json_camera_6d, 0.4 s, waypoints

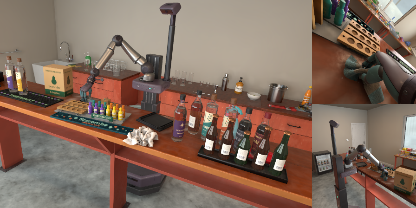R -565 -36 1794, -9 93 35, -45 28 -85, 9, tips 18 31 125, 21 57 126, 3 55 126, -13 48 122, -27 51 109. Base. Camera 674, 9 -93 -35
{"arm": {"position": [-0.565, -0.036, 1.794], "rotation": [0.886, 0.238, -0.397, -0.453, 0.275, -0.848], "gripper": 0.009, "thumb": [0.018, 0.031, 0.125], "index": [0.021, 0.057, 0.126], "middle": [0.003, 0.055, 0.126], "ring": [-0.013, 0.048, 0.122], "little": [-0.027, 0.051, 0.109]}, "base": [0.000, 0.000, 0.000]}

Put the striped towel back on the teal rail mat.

{"arm": {"position": [-0.529, -0.031, 1.796], "rotation": [0.887, 0.232, -0.399, -0.453, 0.280, -0.846], "gripper": 0.000, "thumb": [0.018, 0.058, 0.115], "index": [0.020, 0.043, 0.120], "middle": [0.004, 0.047, 0.122], "ring": [-0.013, 0.048, 0.122], "little": [-0.027, 0.051, 0.109]}, "base": [0.000, 0.000, 0.000]}
